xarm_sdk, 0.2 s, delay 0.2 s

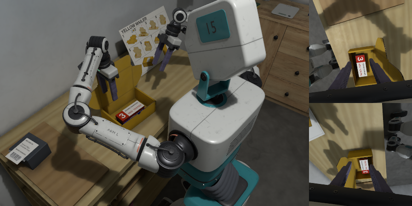R 488 -193 234, 9 43 -90, -95 30 5, 60. L 501 109 233, -1 -6 -100, 100 -1 -1, 60. Base. Camera -229 599 1025, 49 -52 -70, -73 -69 0
right.set_servo_cartesian([487.7, -193.4, 234.1, 177.0, 25.7, -108.5])
right.set_gripper_position(397)
left.set_servo_cartesian([501.5, 109.3, 233.4, -179.7, 3.5, 89.5])
left.set_gripper_position(399)
base.move(0.0, 0.0, 0.0)

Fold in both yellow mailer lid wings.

right.set_servo_cartesian([559.5, -150.2, 253.9, 184.0, 3.4, -92.5])
left.set_servo_cartesian([563.5, 148.1, 255.7, -183.0, 0.1, 89.3])
